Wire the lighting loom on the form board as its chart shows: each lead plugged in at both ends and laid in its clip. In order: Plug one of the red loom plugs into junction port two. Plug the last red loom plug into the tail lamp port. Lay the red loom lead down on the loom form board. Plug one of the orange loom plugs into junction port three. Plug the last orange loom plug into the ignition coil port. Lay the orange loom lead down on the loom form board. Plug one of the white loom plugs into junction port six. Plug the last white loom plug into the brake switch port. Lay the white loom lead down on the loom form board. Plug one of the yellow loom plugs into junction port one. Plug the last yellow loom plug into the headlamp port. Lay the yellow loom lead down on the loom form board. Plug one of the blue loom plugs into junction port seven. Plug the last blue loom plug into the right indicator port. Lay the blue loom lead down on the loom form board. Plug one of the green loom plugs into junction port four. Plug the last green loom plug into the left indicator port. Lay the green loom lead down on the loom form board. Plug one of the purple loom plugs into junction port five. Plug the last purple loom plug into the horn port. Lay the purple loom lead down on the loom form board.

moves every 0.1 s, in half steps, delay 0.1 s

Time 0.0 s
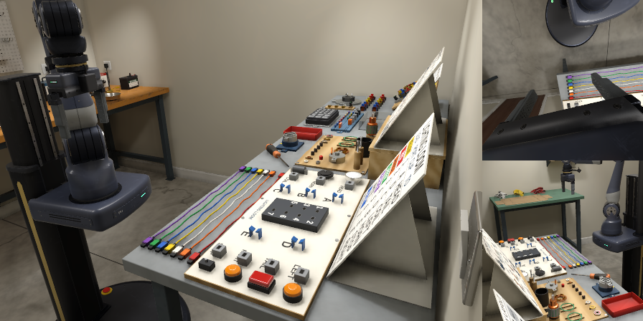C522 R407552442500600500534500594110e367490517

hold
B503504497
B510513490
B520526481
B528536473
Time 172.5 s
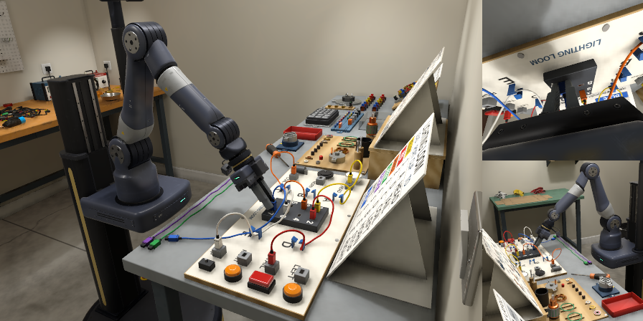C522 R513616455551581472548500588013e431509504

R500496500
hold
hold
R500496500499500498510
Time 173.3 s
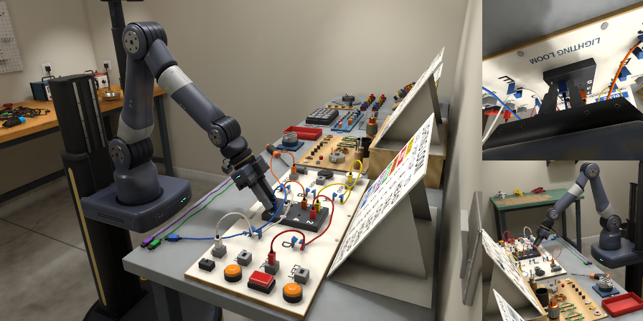C522 R513615455550582472548500588023e431509504

R477458513
R460438514501498507540
R448436508501492517540
R444448501500486526540
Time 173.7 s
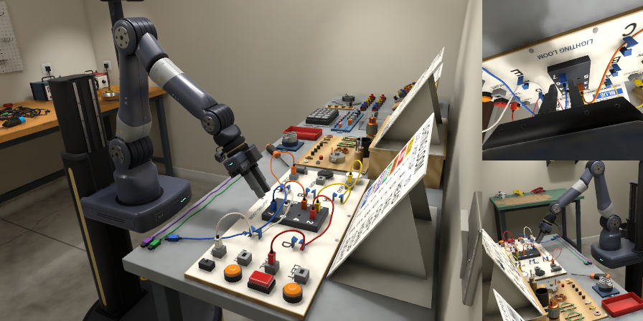C522 R505604458546585474546503589032e421505511

R447466491499484531533
R452480484498484532500
R455484482498484532500
R456484484499484534500
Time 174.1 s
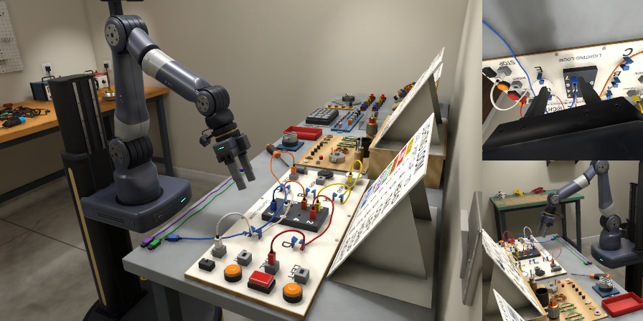C522 R494598455529593477532513594065e417504512

R455486485499482534500
R454486483499482534500
R455484482499484534500
R455484482499484534500
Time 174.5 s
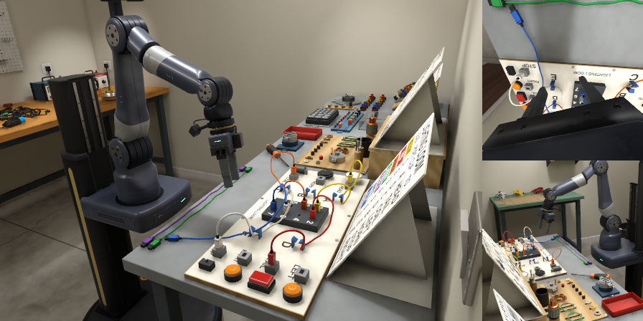C522 R485595451507597478515520597065e418505511

R455484482499484531500
R455484482498482532500
R455486482499482534500
R458490485499484534500
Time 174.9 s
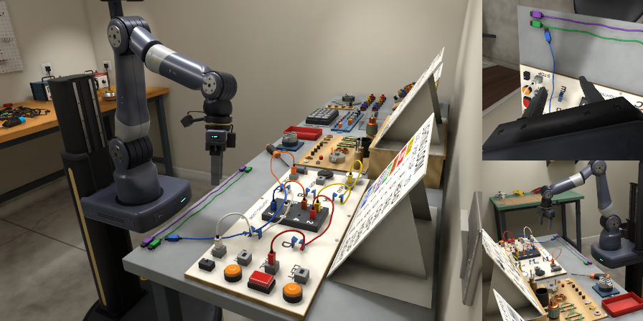C522 R475592448486596477497523597065e421505509

R459496487498484532500
R462502487498482532500
R462508487499484531500
R464512487499484534500
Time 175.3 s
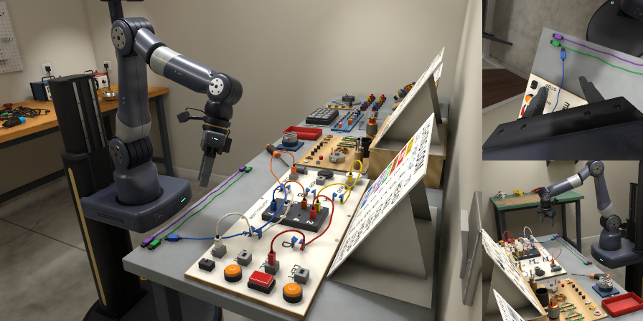C522 R468592445469591473481522596065e423506508

R466516489499482534500
R467522490499482534500
R468528492498484532500
R471530492499484531500
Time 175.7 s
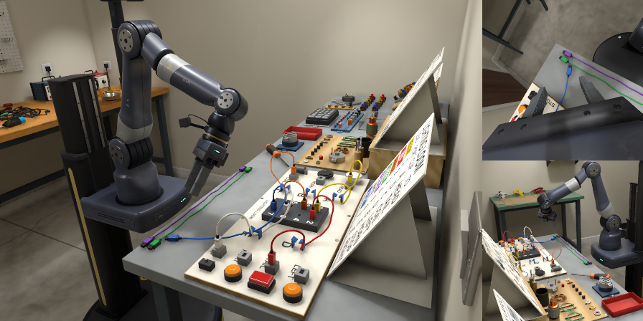C522 R461596442450580467464516592065e428508505

R473532491499482531500
R473534491498482532500
R473536491499484531500
R475538491498486527500
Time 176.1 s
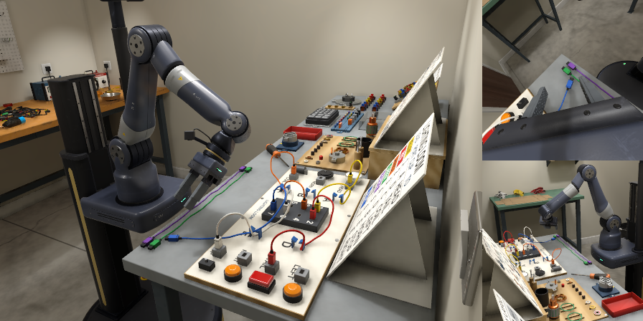C522 R455604441437566459450506586065e435511501

R481542492499490518500
R488536494499494511500
hold
hold
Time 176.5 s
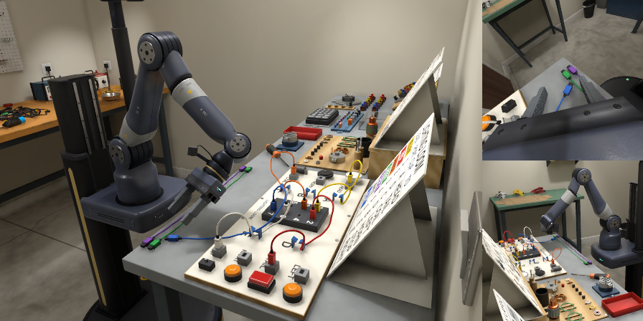C522 R451611439432557454444500583065e442516497

hold
hold
hold
R497506500501510502460
R494510499501522502460
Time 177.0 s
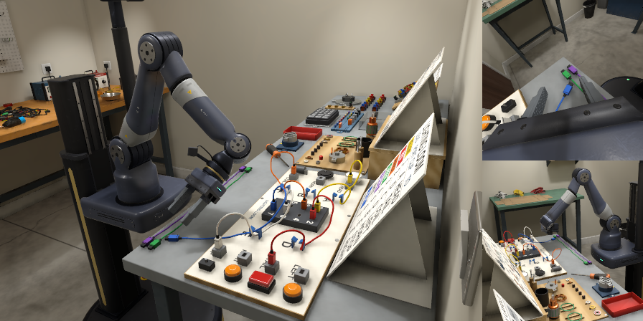C522 R451611439432558455445500584065e442516497

R492512496500530500460
R490514497499534498466
R492516496500536500500
R493516498500536500500
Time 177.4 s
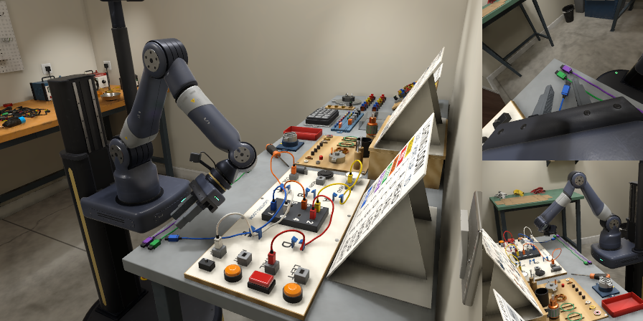C522 R450615438422557475469500595029e447522489

R493516498500536500500
R492514499500536500500
R493514498500534500500
R493516498500532500500
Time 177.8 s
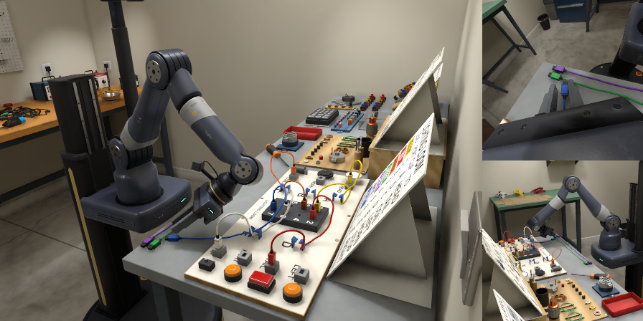C522 R449619438418558496495500600022e450528481

R494518499500528500500
R494520499500520500500
R493520501500510500500
R494520502
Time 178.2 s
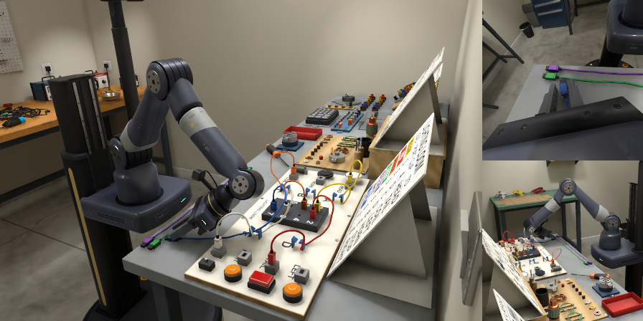C522 R448623437419557509511500599022e450532476

R496512501
hold
R498500501
R498500501499500498477
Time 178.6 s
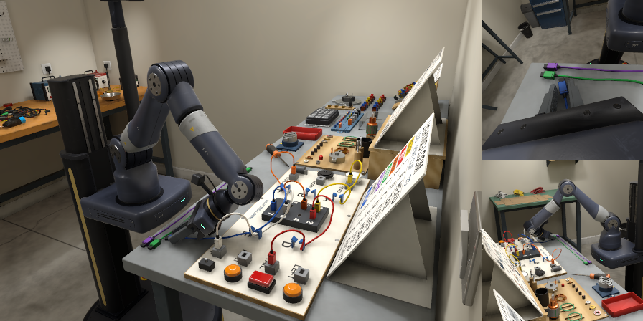C522 R447625437419557509511500599022e451533476

hold
hold
hold
hold
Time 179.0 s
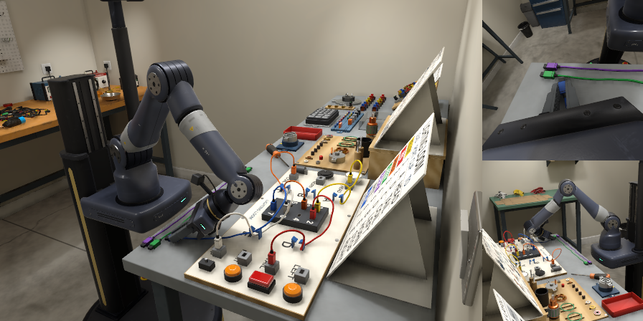C522 R447625437419558509511500599013e451533476

hold
R500468500499502493500
R503436500495504484500
R506414498491506476500
R511404494492506471500
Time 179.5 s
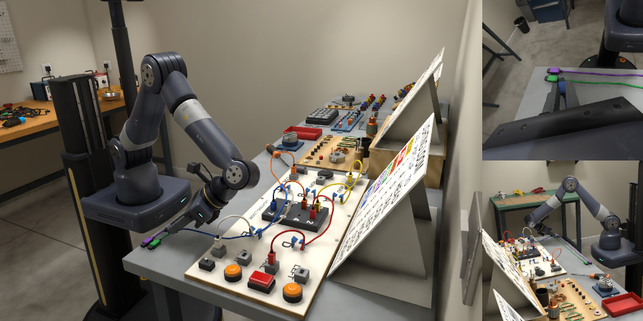C522 R448613437426567508513502599013e444524481

R515402493490508467500
R515400493490508467500
R515398493490506467500
R515400490490506467500
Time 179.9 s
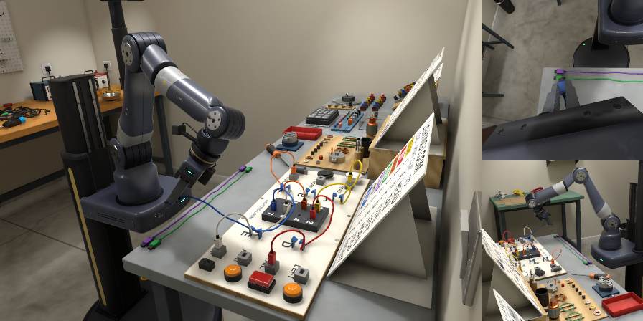C522 R451594436442581507519505598013e434515488

R518402488488508466500
R524408486488508466500
R535420477488508466500
R546436468490508467500
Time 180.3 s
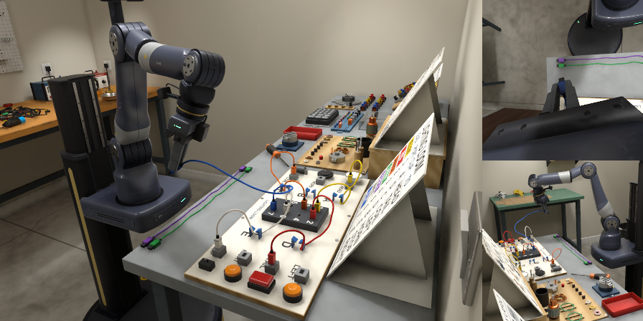C522 R458572432468595501527508596013e423509497

R561450457490506465500
R571468449490506465500
R579488442488508466500
R579504442488508466500
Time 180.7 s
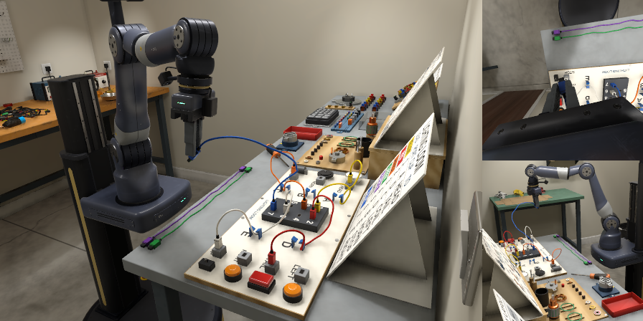C522 R473564421493600495534507594013e426511492

R571522449488506466500
R561540457487506464500
R546562468487508464500
R533578477487508464500
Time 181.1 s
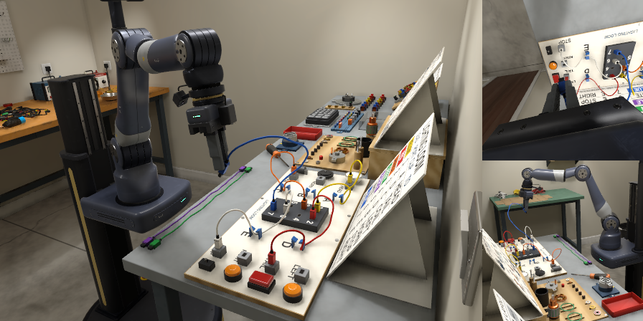C522 R486570412515598487539506592013e427513489

R522590485488508466500
R515600490490508465500
R512600493490506467500
R509598495489506470500
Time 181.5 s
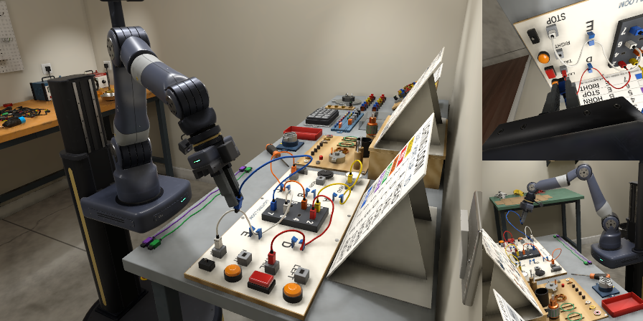C522 R491589409539590478546502589013e424512489

R504588499493506478500
R500572500496504488500
R498556501
R498542501499500498500
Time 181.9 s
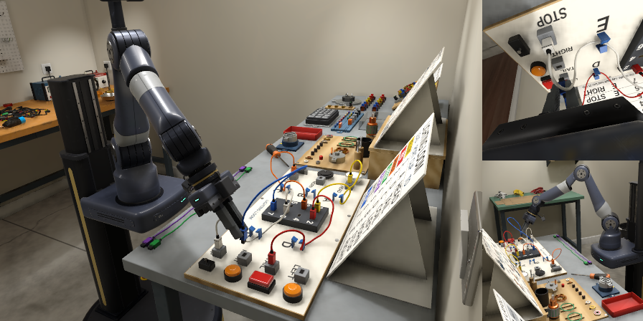C522 R492607408550582472549500587013e425514486

R498522501
hold
hold
hold
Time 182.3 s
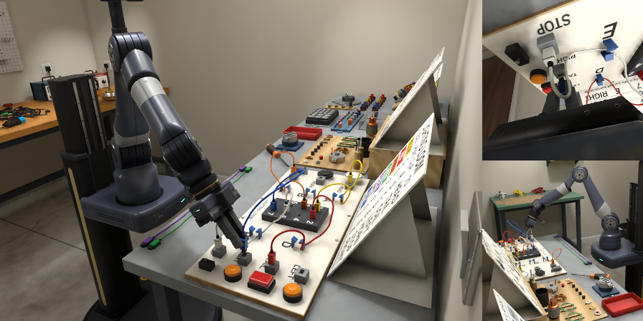C522 R492611408550582472549500587013e426515483

hold
R498504501
R497510502
R497514502
R498514501
R501514502
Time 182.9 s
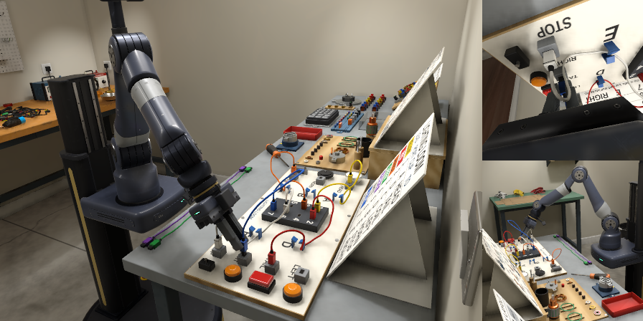C522 R492613408550582472549500587013e427515483

R501516502
R500514500
hold
hold
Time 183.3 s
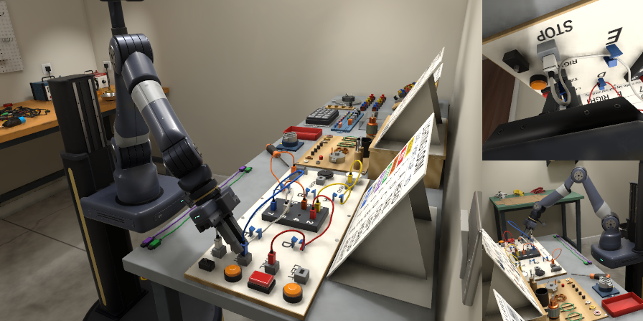C522 R492615408551582472549500587013e427516482

hold
R500514500
R503520500
R504524499
R504526499
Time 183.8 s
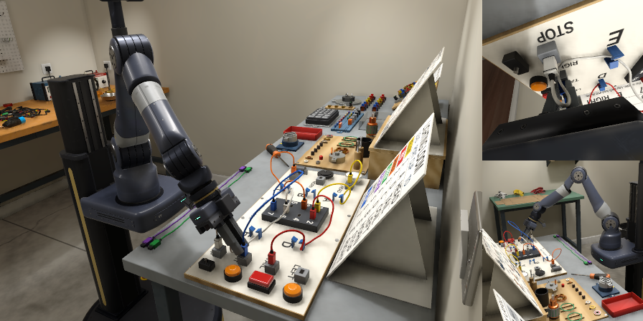C522 R492616408551581472549500587013e427516482

hold
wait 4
R504524499
R503514500
R500504500
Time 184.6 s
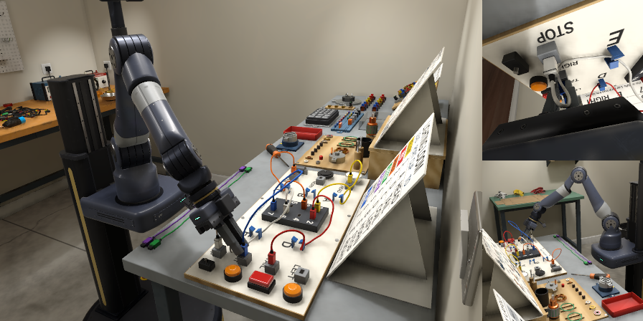C522 R492616408551581471549500587013e427517481

R498500501
R498498501
hold
hold
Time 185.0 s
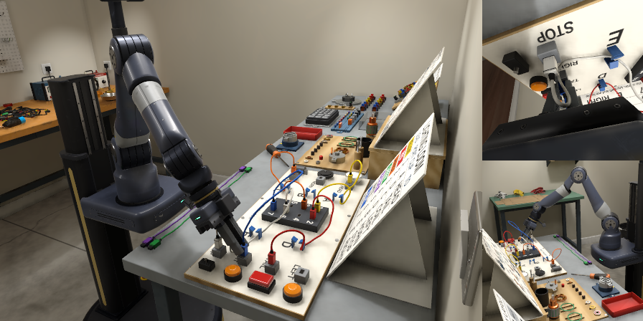C522 R492616408550582472549500587013e427516482

hold
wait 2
R498498501500500500510
hold
hold
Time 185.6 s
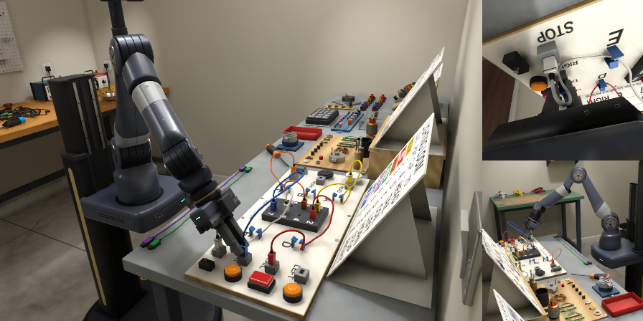C522 R492616408550582472549500587023e427516482

hold
R492484506
R477456513
R468430520497494502536
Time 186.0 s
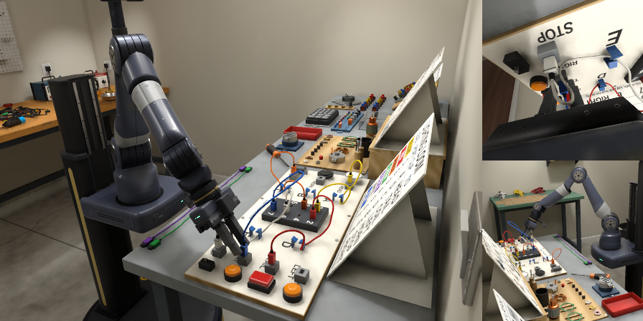C522 R492615408550582472549500587023e427516483

R470420526492486509500
R478422527486480514500
R489434524482476516500
R495444519482474519500
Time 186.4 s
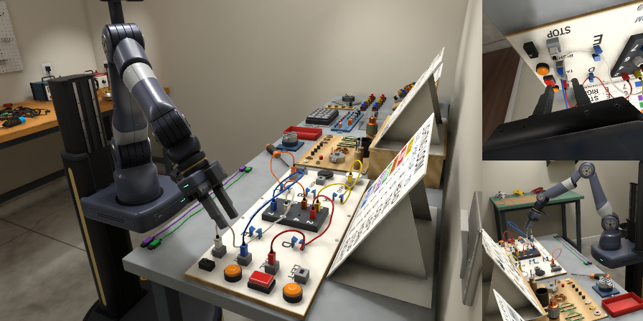C522 R486598413548583471540508591042e419509494

R498452517482474519500
R502452519481472518500
R504450518481472518500
R506450518482474519540
